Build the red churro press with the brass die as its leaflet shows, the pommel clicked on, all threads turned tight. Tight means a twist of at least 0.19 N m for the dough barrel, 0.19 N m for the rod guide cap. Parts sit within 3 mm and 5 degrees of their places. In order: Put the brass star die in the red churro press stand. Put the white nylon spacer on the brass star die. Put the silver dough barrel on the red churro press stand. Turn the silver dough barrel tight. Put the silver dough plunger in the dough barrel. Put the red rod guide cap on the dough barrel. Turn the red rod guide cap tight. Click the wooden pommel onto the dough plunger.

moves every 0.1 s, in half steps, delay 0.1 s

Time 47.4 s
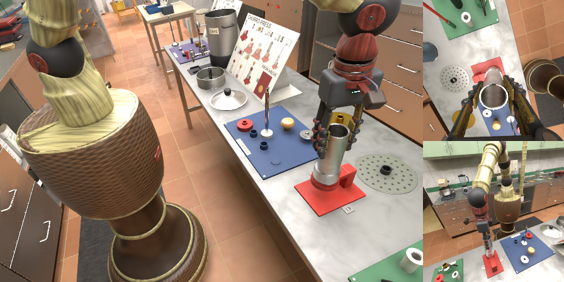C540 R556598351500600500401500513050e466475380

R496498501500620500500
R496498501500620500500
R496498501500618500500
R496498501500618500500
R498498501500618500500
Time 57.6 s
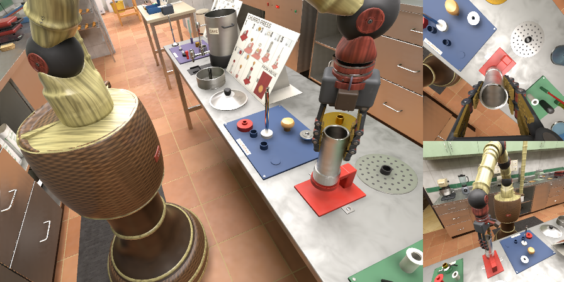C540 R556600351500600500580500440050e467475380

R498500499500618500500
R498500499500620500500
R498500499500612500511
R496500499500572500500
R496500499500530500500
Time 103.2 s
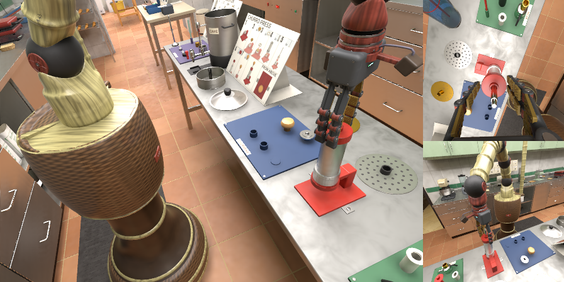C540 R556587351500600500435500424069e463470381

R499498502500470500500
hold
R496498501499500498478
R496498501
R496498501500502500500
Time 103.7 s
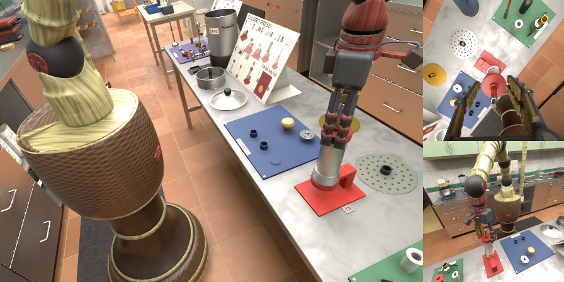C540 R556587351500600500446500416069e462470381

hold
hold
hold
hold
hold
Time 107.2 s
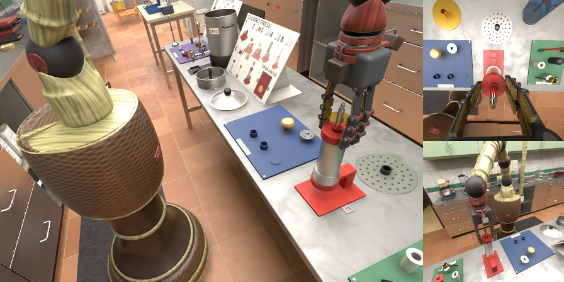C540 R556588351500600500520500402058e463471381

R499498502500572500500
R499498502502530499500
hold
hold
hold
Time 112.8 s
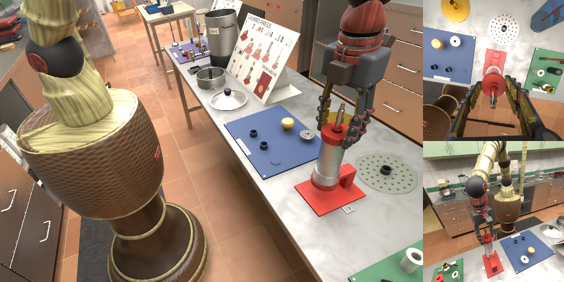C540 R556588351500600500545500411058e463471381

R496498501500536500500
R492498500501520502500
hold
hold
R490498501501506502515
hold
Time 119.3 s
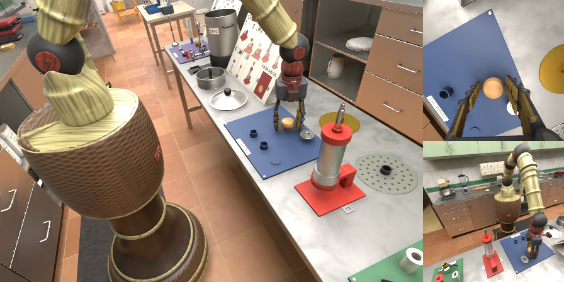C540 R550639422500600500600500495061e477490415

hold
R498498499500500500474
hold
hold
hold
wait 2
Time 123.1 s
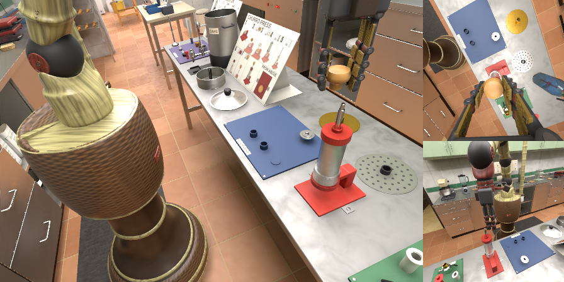C540 R555561357500600501600500495043e456461385

R500506467
R499506490
hold
hold
R497498503
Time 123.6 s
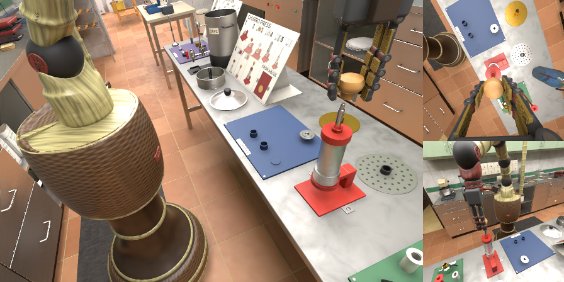C540 R556562350500600500600500495043e457462383

hold
hold
hold
R496498501
R497498503
hold
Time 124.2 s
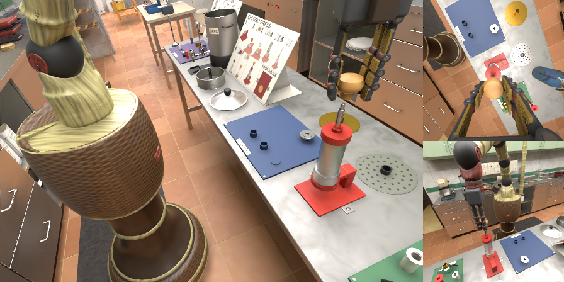C540 R556562350500600500600500495043e457462383

R497498503
hold
hold
R496506501
R496516501
R496520501
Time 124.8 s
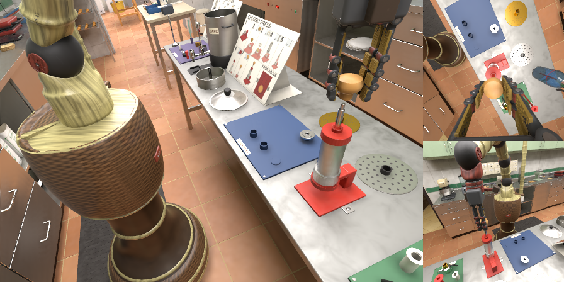C540 R556564351500600500600500495043e457462383

R498518501499500498500
R496516501
R496516501
R496512501
R496508501
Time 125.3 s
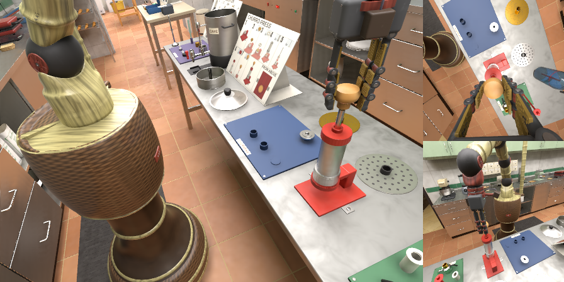C540 R556569351500600500600500495043e458464383

hold
hold
R498506501
R498512501
R496518501
R496524501
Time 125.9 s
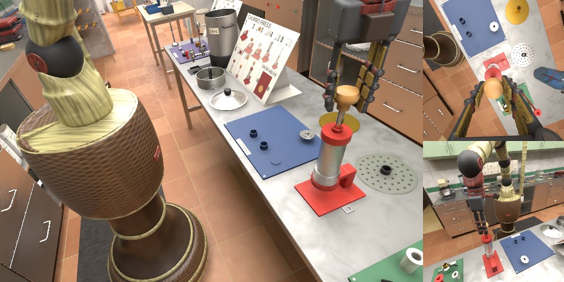C540 R556569350501600500600499495043e458464382

R496528501
R499528502
hold
hold
R494528502
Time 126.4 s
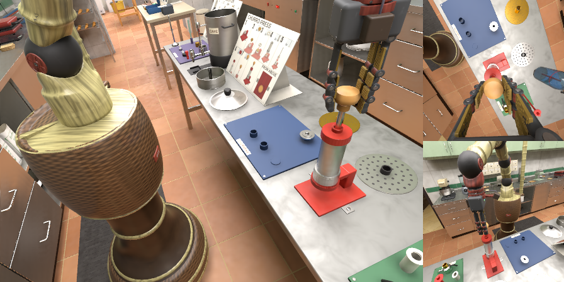C540 R556569351501600500600499495043e459465382

hold
hold
R494516502
R494502502
R494480502
R494456502
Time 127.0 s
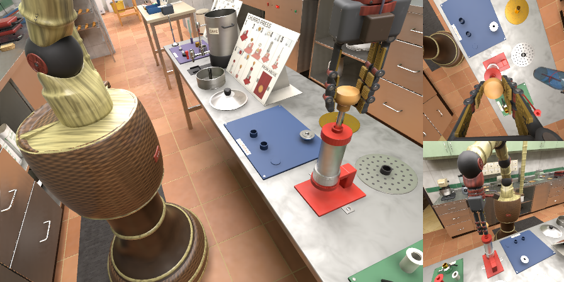C540 R556569350500600500600500495043e458464383

R494438502
R494440502
R494460502
R498478501
hold
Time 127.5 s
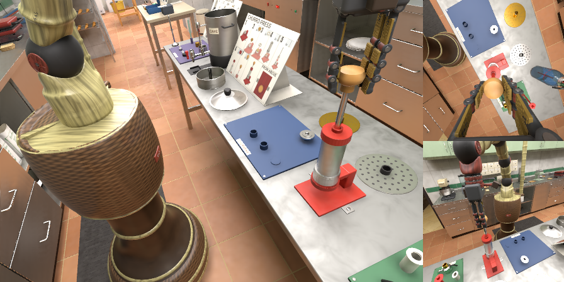C540 R556558351501600500600499495043e455461383

R498496501
hold
hold
hold
hold
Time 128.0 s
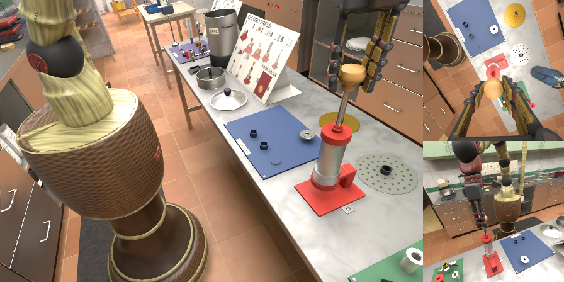C540 R556558351500600500600500495043e455461383

R498508501
R499518502
R499536502
R496546501
R496544501
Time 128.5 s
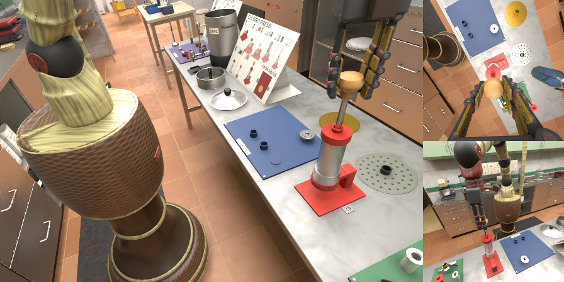C540 R556564351500600500600500495043e457462383

R496532501
R496516501
R496508501
hold
hold
R497502503500500500517
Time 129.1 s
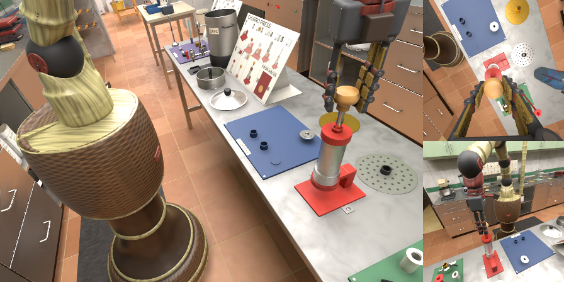C540 R556569350500600500600500495043e458464383

hold
hold
hold
hold
R498498501
hold
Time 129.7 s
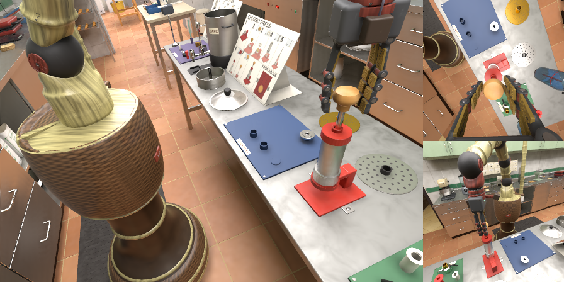C540 R556570351500600500600500495060e458464383

hold
hold
R496498501
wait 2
R496488501500500500530
R496474501
R498448501
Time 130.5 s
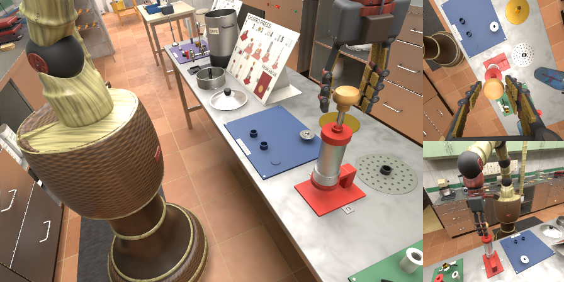C540 R556568351500600500600500495060e457463383

R494430502500500500540
R485418504500500500540
R470418510500500500540
R448426516500500500540
R431440522500500500540
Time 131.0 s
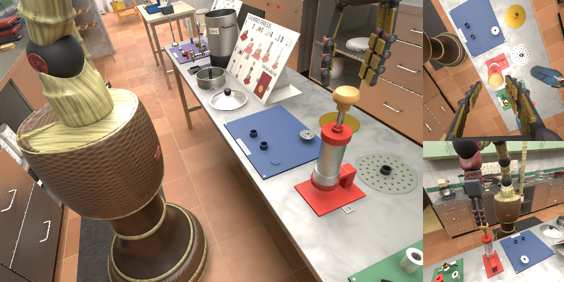C540 R552551352501600500600499495063e449455386

R431462522500500500540
R446478516500500500540
R468494511501500502540
R485500504501500502540
R494502502501500502533
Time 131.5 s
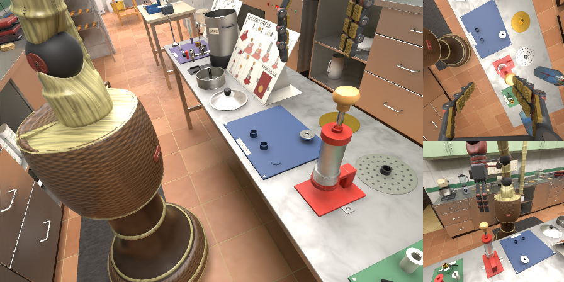C540 R540544356501600500600499495104e439449389

hold
hold
R494496502
hold
hold
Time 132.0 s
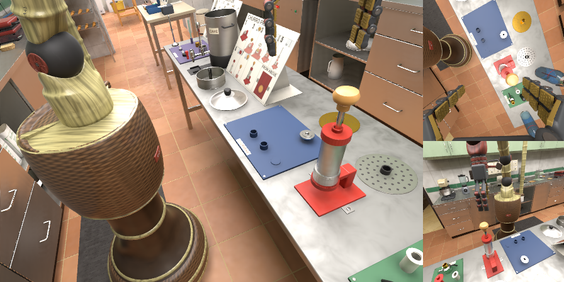C540 R539544356500600500600500494132e438449389

hold
hold
hold
hold
hold
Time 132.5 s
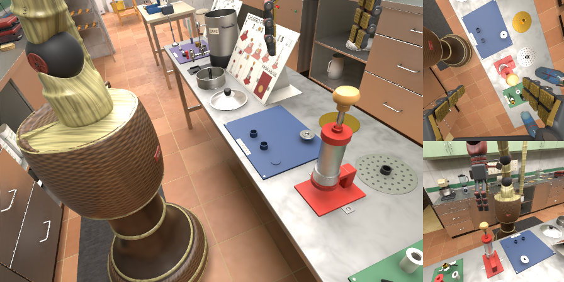C540 R539544356500600500600500494132e439449389

hold
hold
hold
hold
hold
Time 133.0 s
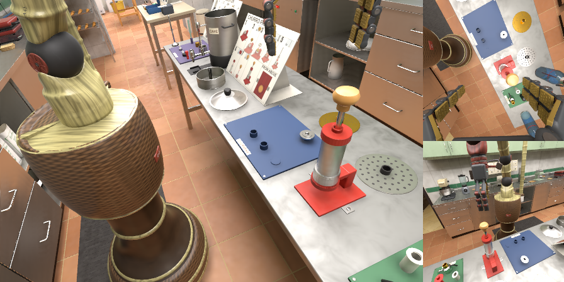C540 R539544356500600500600500494132e439449389

done
